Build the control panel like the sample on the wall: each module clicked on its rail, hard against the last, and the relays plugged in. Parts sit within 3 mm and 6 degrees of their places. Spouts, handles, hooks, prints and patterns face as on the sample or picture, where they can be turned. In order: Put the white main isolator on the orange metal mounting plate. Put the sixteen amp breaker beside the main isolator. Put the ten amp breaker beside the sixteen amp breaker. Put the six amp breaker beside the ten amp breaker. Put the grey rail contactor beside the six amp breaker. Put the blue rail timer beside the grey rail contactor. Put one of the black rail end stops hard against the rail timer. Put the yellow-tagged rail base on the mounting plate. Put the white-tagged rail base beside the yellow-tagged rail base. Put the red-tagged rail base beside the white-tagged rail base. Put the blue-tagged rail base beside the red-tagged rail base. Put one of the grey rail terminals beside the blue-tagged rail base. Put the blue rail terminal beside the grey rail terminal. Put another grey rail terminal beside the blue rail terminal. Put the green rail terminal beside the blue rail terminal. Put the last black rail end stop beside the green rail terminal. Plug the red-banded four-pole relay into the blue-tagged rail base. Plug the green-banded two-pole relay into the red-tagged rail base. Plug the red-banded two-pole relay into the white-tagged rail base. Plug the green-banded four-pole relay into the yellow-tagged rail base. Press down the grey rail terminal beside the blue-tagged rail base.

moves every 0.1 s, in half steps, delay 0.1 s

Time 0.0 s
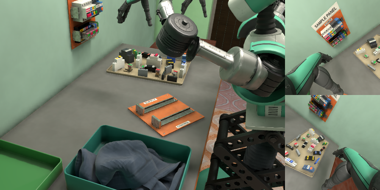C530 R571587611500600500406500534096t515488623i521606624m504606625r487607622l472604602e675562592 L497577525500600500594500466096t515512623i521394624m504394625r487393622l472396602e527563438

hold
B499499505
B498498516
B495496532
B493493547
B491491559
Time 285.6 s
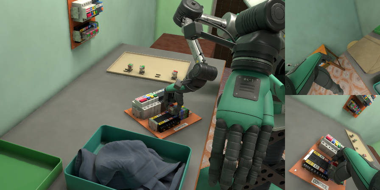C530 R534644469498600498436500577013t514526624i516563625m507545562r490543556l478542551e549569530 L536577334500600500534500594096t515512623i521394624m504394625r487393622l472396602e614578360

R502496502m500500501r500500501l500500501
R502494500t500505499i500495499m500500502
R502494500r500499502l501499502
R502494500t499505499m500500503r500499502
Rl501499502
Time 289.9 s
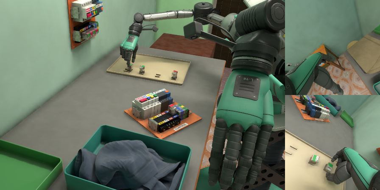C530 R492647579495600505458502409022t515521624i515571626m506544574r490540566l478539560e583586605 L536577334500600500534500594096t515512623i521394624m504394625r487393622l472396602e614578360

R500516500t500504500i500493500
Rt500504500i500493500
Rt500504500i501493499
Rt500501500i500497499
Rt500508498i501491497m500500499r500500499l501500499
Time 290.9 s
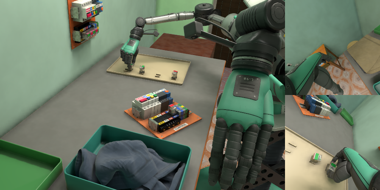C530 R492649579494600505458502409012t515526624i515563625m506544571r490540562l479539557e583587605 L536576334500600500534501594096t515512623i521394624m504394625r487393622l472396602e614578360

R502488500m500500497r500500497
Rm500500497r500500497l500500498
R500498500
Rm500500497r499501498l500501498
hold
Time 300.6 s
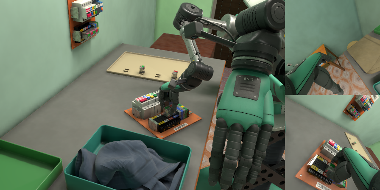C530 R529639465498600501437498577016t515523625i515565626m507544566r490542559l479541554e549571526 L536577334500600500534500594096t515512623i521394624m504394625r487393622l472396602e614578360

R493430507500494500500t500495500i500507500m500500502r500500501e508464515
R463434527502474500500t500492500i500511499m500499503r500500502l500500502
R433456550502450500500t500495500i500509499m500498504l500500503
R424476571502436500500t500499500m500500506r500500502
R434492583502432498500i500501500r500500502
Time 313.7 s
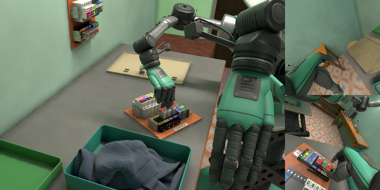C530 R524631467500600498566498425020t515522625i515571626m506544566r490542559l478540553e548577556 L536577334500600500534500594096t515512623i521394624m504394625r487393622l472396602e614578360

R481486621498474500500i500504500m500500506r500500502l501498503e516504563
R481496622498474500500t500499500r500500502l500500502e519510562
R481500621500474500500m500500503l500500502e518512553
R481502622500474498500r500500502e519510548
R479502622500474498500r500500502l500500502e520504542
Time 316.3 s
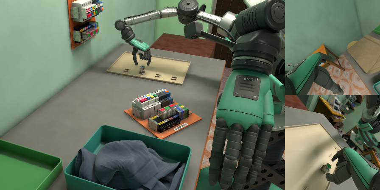C530 R507645573503599488600496494024t515520625i515573626m506544574r490541566l478538559e559581584 L536577334500600500534500594096t515512623i521394624m504394625r487393622l472396602e614578360

R502530502t500505500i500494500
R500518498t500504500i500494500
Rt500504500i500493500
R500500500t500505500i500493500
Rt500502499i500497499
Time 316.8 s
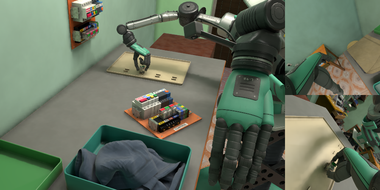C530 R507650573501599484600498493014t515526625i515566626m506544574r490541566l478538559e560583584 L536577334500600500534500594096t515512623i521394624m504394625r487393622l472396602e614578360

Rt501506499i501493498m500500499r500500499l501501500
Rt501510497i502489496m500500497r500500497l501501498
R500496500t501512497
R500482500t501512497i501489497m500500497r500500497l501500497
R500464500m500500497r500500497
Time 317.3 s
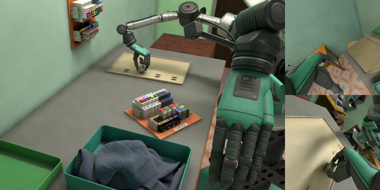C530 R507650573501599484600498493013t515526624i516564625m506544571r490541563l479539557e560582584 L536577334500600500534500594096t515512623i521394624m504394625r487393622l472396602e614578360

R502438498500502500500m500500497l500500498
R503418492500508500500m500500497r500500497l500500498e511462506
R505412470500528500500e515458508
R508420447500552500500m500500497r499500497l500501498e523466520
R511444433500566500500e532478531
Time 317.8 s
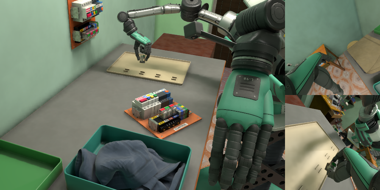C530 R507631569498599484598498478013t515527624i515564626m507544567r491540559l479539554e564574588 L536577334500600500534500594096t515512623i521394624m504394625r487393622l472396602e614578360

R512468427500572500500e539492536
R512486425498574500500m500500497r500501498l500501498e542506543
R510492423498574502500
R510496423498576502500
R510498423498576502500
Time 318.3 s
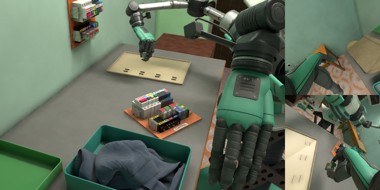C530 R509625549489599489564499423013t515527624i515564626m507544563r490541556l478541551e575574598 L536577334500600500534500594096t515512623i521394624m504394625r487393622l472396602e614578360

R510500423500574502500i502489497m500501500r500502499l500501499
R510500423500574502500e537494522
R510500425500576502500
R508500424499576504500e520496511
R508500424497574504500
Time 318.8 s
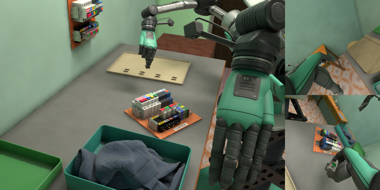C530 R512625529485599500499500400013t515527624i515564626m507545563r490543555l478542550e582573603 L536576334500600500534500594096t515512623i521394624m504394625r487393622l472396602e614578360

R508498424497570504500
R507498428500568502500
R507500430500566502500
R507500430500566502500e455462450
R505500428498568502500e443472438
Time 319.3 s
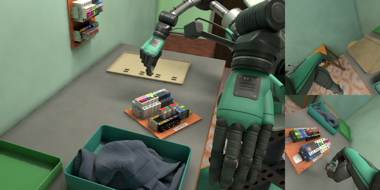C530 R514625511487599510440500420013t515527624i515564626m507545563r490543555l478542550e576562594 L536576334500600499534501594096t515512623i521394624m504394625r487393622l472396602e614578360

R506500426497572504500e438458415
R506498424499574504500e440446393
R506496422500574502500e445448374
R506498424498574500500e452462365
R506500426498574500500e461476360
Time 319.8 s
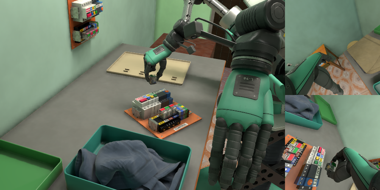C530 R515624491495599516403500475013t515527624i515564626m507545563r490543555l478542550e561551565 L536577334500600499534501594096t515512623i521394624m504394625r487393622l472396602e614578360

R506500426500574502500e471488362
R508500426500574502500e481500361
R508502424500574500500
R506506424500572500500e487542375
R506512424500572502500e484574386
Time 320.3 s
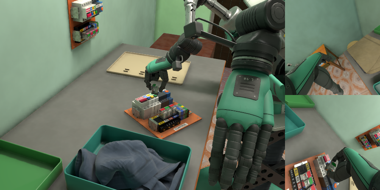C530 R517625470507599515410500543013t515527624i515564626m507545563r490543555l478542550e556554529 L536576334500600499534501594096t515512623i521394624m504394625r487393622l472396602e614578360

R506528434500564502500e485590402
R506548450498550500500e489592427
R503552470498532500500e491580454
R502546490e490558484
R500530500500502502500e492536501
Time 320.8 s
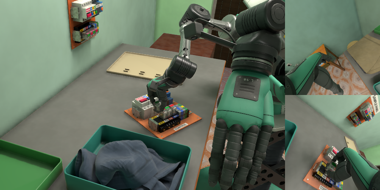C530 R519635457513599511438500579013t515527624i515564626m507545563r490543555l478542550e553575512 L536576334500600500534500594096t515512623i521394624m504394625r487393622l472396602e614578360

R500514502
hold
hold
hold
hold
hold
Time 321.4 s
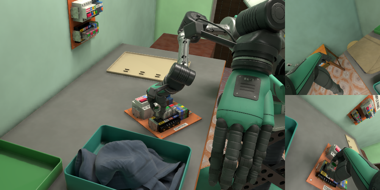C530 R519638457512599510438500578013t515527624i515564626m507545563r490543555l478542550e552577512 L536576334500600500534500594096t515512623i521394624m504394625r487393622l472396602e614578360

hold
R503504505
R507508507500498502500e494508513
R507508507499498504500e492514513
R505508505e493518505
R504512503e495520503
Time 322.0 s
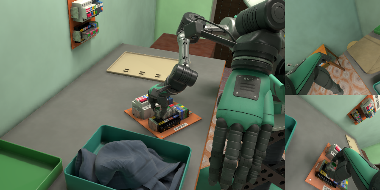C530 R520640458511599511437498578013t515527624i515564626m507545563r490543555l478542550e551580514 L536577334500600500534500594096t515512623i521394624m504394625r487393622l472396602e614578360

R502512500500502500500e497518504
R499508504e496518499
R497502506e496514501
R498500500e500506502
R503500496e501504496
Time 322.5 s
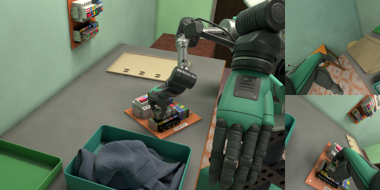C530 R520642459511599510438498578013t515527624i515564626m507545563r490543555l478542550e550583515 L536576334500600500534500594096t515512623i521394624m504394625r487393622l472396602e614578360

R505498493
R505500493
R500500498
R495500505
R493498507
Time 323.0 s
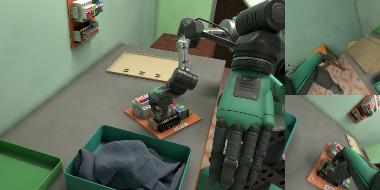C530 R520642458511599511438498578013t515527624i515564626m507545563r490543555l478542550e550584514 L536577334500600500534500594096t515512623i521394624m504394625r487393622l472396602e614578360

R495498505
R498500500
R503500496
R505500493
R505500493
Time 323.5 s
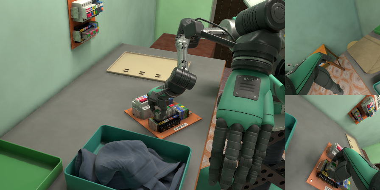C530 R520642458511599511438498578013t515527624i515564626m507545563r490543555l478542550e551584514 L536577334500600500534500594096t515512623i521394624m504394625r487393622l472396602e614578360

R500500498
R495500503
R493500507
R495500507
R500500502
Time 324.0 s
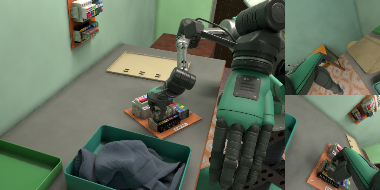C530 R519642458511599510438498578013t515526624i516564626m507545563r490543555l478542550e550584514 L536577334500600500534500594096t515512623i521394624m504394625r487393622l472396602e614578360

R503500496
R504500499
R506502503
hold
R502504500
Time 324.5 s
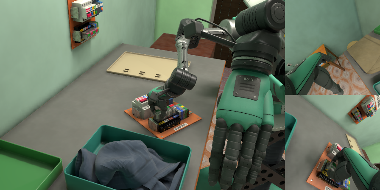C530 R520642458511599510438498578013t515527624i516564626m507545563r490543555l478542550e550584514 L536576334500600500534500594096t515512623i521394624m504394625r487393622l472396602e614578360

hold
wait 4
Rt502519495i503482494m500500501r500500501l501499501
R500504500t503529490i505472489
R500506500t503531488i505470486
R500508500t504531488i506469486
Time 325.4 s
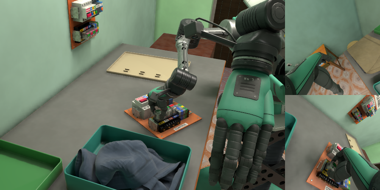C530 R520643458511599511438498578012t515528624i515563625m507545563r490543556l478541551e550584514 L536576334500600500534501594096t515512623i521394624m504394625r487393622l472396602e614578360

R500510500m500500499l500501500
R500514500r499500499
R500520500
R500526498
R498532498
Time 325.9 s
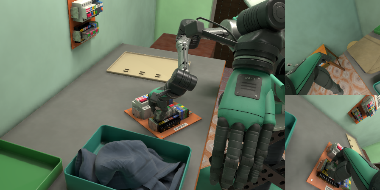C530 R520643458510599510438498579011t514528624i515563625m507545563r490543556l478542551e550585514 L537576334500600499534501594096t515512623i521394624m504394625r487393622l472396602e614578360

R498536500
hold
hold
hold
R500518500t504527490i505472488
R500508500t504523493i504476491
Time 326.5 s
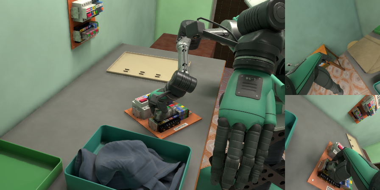C530 R520645458510599511438498579011t513528624i515564625m507545563r489543556l478542551e550586514 L537576334500600499534501594096t515512623i521394624m504394625r487393622l472396602e614578360

R500504500t503519495i503480493
R500500500t503517495i503482494
R500498500t503515496i503484495
Rt502514497i502486496
hold
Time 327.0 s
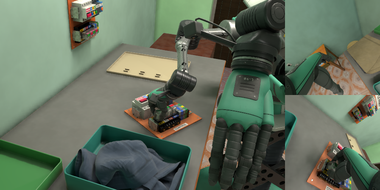C530 R520644458511599511438498579012t514527624i516564625m507545563r489543556l478542551e550585514 L536576334500600500534501594096t515512623i521394624m504394625r487393622l472396602e614578360

Rt501513497i501487496
Ri502488497
Rt501512497
hold
hold
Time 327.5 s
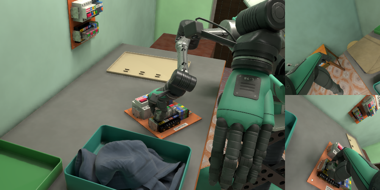C530 R520644458511599511438498578013t514527624i515564626m507545563r489543556l478542551e550585514 L536576334500600500534501594096t515512623i521394624m504394625r487393622l472396602e614578360

R500502500
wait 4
R502502502
hold
Rt501511498
Ri502488497
R499504504
hold
hold
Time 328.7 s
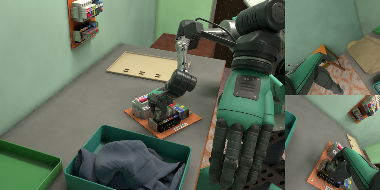C530 R520644458511599510438498578013t514526625i516563626m507545562r489543556l478542551e550585515 L536576334500600500534500594096t515512623i521394624m504394625r487393622l472396602e614578360

R502504500
R504504499
R504504499
hold
R502504502
R502506502
R500508500
R500510500
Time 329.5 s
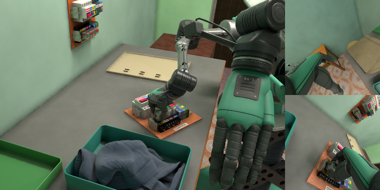C530 R520644458511599510438498579013t514527625i516564626m507545563r489543556l478542551e550586515 L536576334500600500534501594096t515512623i521394624m504394625r487393622l472396602e614578360

hold
R500510500
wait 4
R502504502
R502498502
R500498500t499511497
